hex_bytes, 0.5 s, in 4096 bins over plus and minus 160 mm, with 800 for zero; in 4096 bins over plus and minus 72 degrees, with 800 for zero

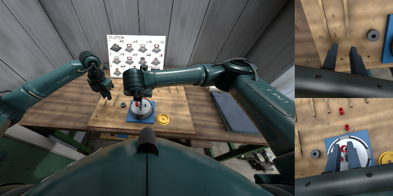R -32 363 339, 4 85 53, 100 0 -7, 15. L -221 400 360, 1 100 0, 91 -1 -41, 25. Base. Head 0 49. Camera 496, 0 75 66, 100 0 0

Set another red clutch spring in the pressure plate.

75E7FB8FE80180E801E938008008008008008009E3800800800800800
